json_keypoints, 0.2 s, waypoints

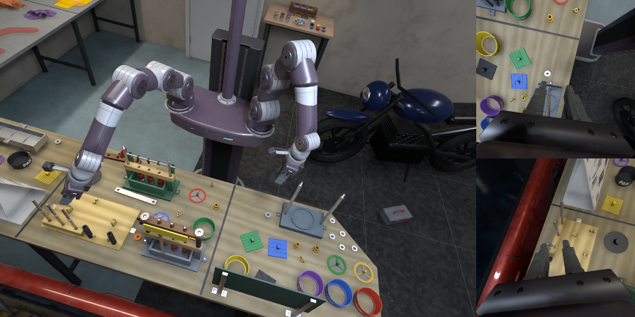R 607 -384 235, 24 -49 -84, -89 -46 1, 29. L 287 320 273, -1 -17 -99, -100 -1 1, 36. Base. Camera 976 208 1132, -64 -6 -77, -25 96 13
{"right": {"points": [578.1, -325.8, 336.0, 628.7, -373.0, 235.0, 585.5, -395.5, 235.7]}, "left": {"points": [287.6, 340.2, 391.3, 259.0, 320.0, 273.2, 314.9, 320.5, 272.8]}, "base": [0.0, 0.0, 0.000]}

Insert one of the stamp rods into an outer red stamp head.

{"right": {"points": [597.0, -335.4, 327.0, 651.7, -382.8, 228.2, 609.4, -407.0, 228.4]}, "left": {"points": [287.7, 340.2, 391.3, 259.1, 320.0, 273.2, 314.9, 320.4, 272.7]}, "base": [-0.2, -0.2, 0.000]}
